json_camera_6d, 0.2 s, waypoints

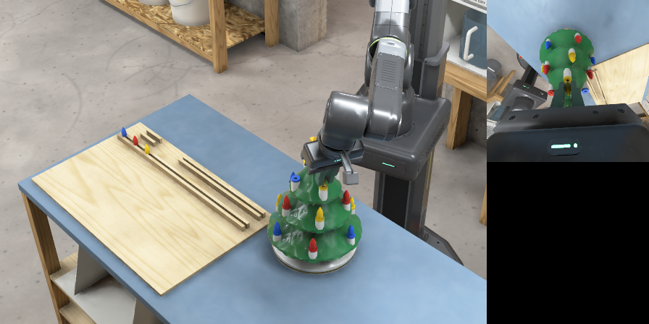R 164 32 1641, -8 52 85, -94 24 -23, 12. Base. Camera 1298, -4 -78 -63
{"arm": {"position": [0.164, 0.032, 1.641], "rotation": [0.320, 0.820, -0.474, -0.945, 0.236, -0.228], "gripper": 0.012}, "base": [0.000, 0.000, 0.000]}

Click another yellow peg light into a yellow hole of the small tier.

{"arm": {"position": [0.165, 0.039, 1.649], "rotation": [0.319, 0.820, -0.474, -0.945, 0.236, -0.229], "gripper": 0.000}, "base": [0.000, 0.000, 0.000]}
